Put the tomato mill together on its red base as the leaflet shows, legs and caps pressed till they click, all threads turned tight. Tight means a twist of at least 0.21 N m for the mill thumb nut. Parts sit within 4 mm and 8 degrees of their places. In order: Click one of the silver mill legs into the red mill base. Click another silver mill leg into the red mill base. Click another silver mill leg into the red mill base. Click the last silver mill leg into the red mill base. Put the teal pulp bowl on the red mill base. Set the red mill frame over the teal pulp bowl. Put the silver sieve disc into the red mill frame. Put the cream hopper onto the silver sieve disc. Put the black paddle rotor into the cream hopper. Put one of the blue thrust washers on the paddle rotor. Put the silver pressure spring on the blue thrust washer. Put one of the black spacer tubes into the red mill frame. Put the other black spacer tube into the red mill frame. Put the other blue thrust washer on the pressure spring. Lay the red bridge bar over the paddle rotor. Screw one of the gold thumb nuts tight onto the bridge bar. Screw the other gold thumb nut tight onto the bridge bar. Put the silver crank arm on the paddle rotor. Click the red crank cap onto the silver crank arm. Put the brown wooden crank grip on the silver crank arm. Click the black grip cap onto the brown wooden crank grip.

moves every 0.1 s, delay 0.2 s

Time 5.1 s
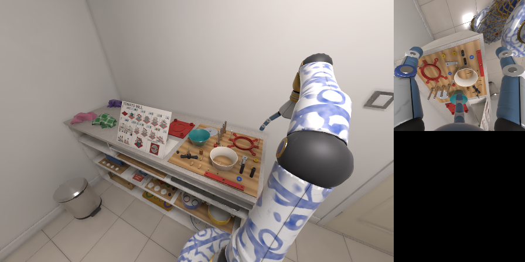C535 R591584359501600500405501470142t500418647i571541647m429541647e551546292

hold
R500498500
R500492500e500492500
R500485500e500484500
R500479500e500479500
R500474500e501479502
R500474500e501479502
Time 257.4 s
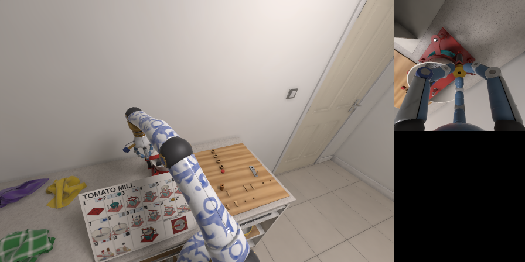C535 R433636382501600501468500595020t500482646i516508645m484510645e487573321

R501501501500560499500
R501501501500560499500
R501501501500560499500t500515492i479493489m518488488
R502501500500560499500t500517491i478492487m521487486
R502501500500560499500t500518491i477492487m522487486
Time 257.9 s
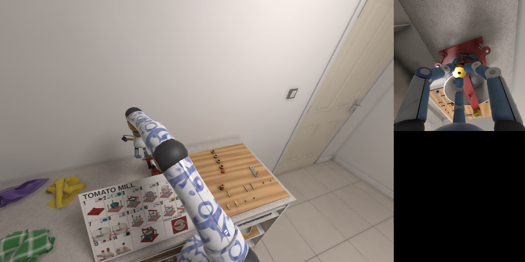C535 R433636382501600501570499572020t500482645i516509645m484509645e483573319

R502501500500560500500t500519490i476491486m523486485
R502501501500560500500
R502501501500560499500
R501501500499556499500m524487485
R501501500499536499500m524487485
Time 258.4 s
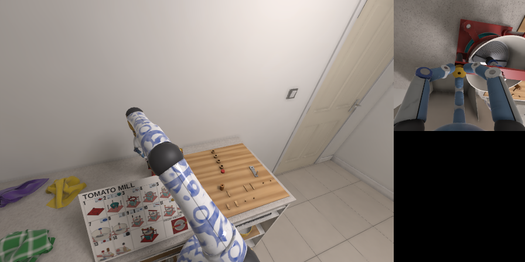C535 R433636383500600501596500471020t500482645i515509645m483509645e480574316

hold
hold
hold
R501501500500498500500t500509496i488495494m513493494
R501501500500496500500t500501500i499500500m501500500
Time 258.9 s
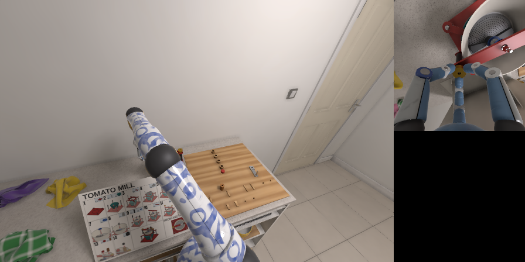C535 R433636382501600500575499433020t500482645i515509645m483509645e479575316

R501501500500492500500t500499500i501500500m499500500
R501501500500486500500t500499500i501501500m499501500
R500501500500475500500t500498500i502501500
R500501499500463500500i502501500m499502500
R500500499501452500500t500498499i502501500m499502499
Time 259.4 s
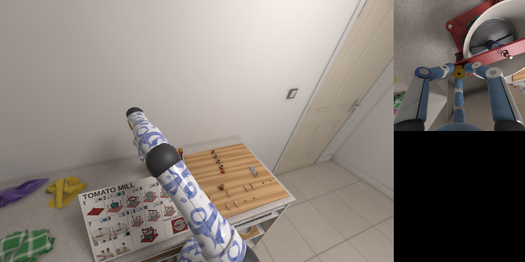C535 R433636383501600500587499451025t500479646i516510645m480510646e480575316

R501499500500445501500t500499499
R500499500500441501500t500498500i502501500m500501500
R500499500500440501500t500498501i503501501m499501501
R500499499500440501500t500498501
R500499500500440501500i502501501
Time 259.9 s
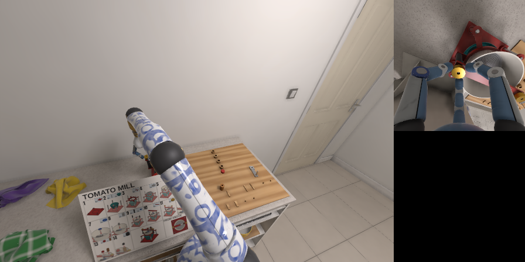C535 R433637382501600501589499546031t500477646i519512645m479512646e483573318

R500500500500440501500i502501501
R500500500500440501500t500499500m499501500
R500499500500440500500
R500499500500440500500
R500500500500440501500
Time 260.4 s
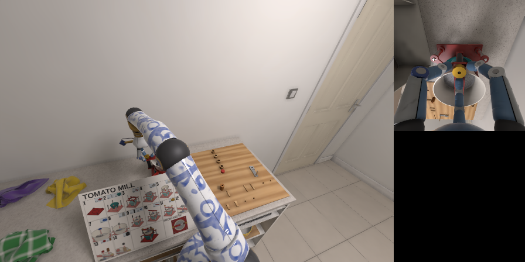C535 R433636382501600501499500600034t500475646i522513647m478513646e486573321

R500500499500440501500
R500499500500440501500
R499499500500440500500
R500500500500440500500
R500500499500440501500
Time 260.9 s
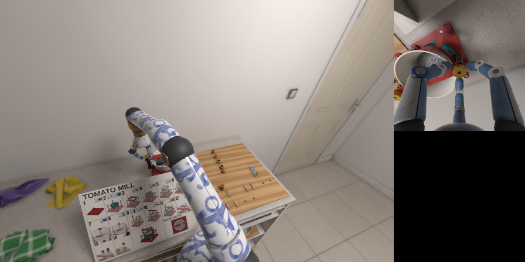C535 R433636383501600501410501544035t500475646i522513647m478513646e489573323

R500499499500441501500
R500499500501441500500
R500499500501440500500
R500499500500440500500
R500499500500440500500
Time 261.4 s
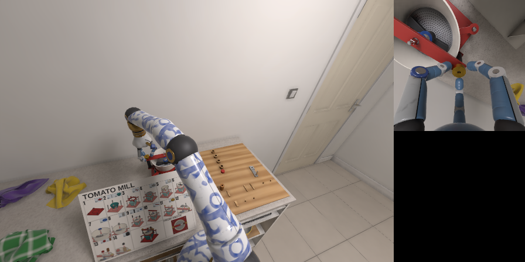C535 R433637382501600501420502440035t500475646i522513647m478513646e492574326

R500500500500440500500
R500500500500440501500
R501499500500441501500
R501499500500440500500
R500499500500444500500
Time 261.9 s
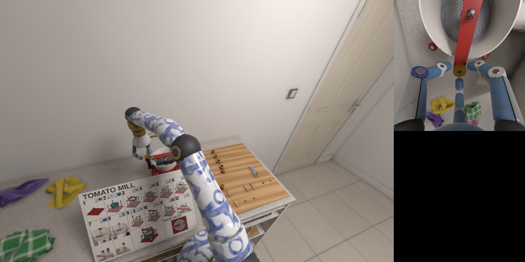C535 R433636382501600500517500401035t500475646i522513647m478513646e495575329

R499500500500465501500
R500500500500487501500
hold
hold
hold
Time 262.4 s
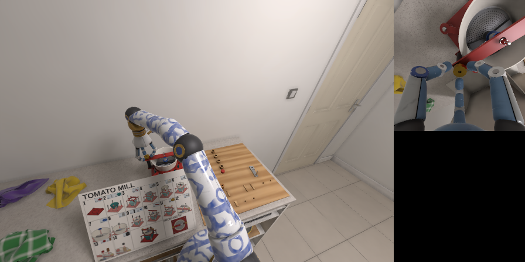C535 R433636383501600500565500424035t500475646i522513647m478513646e496576330

hold
R501500499
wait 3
R500501500500501500500t500504500i496498500m503498500
R500501501500504500500
R500501501500508500500t500504500i496497500
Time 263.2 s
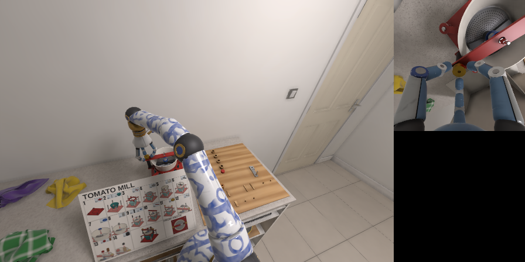C535 R433637382501600500565500424035t500475646i522513647m478513646e496576330

R500500500500513500500t500504500i497498500m503498500
R500500500500524500500m503498501
R500500500500536499500t500502499i496498498m502499499
R500500500500548499500t500509496i486492493m512493494
R500500499500555500500t500516492i479488487m520488487
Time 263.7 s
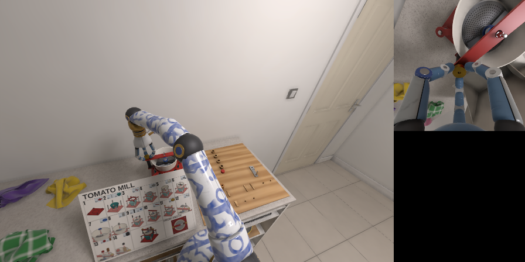C535 R433637383501600500540500408025t500480646i518510647m482511647e495576329

R501500499500559500500i479489487m518489489
R501500500500560500500i479490488
R500499500500560499500
R500499500499560499500t500515492i479488487m518491489
R500500500499560500500m519491489
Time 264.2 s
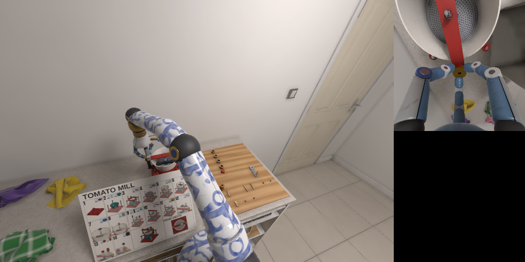C535 R433637383501600501442501418020t500482645i516509646m483509645e493574326

R500500500500560500500
R500500500500560499500t500516492i478488487m519490489
R500500500500560499500t500517491i477487485m520489488
R500500500500560500500
R500500500500560500500
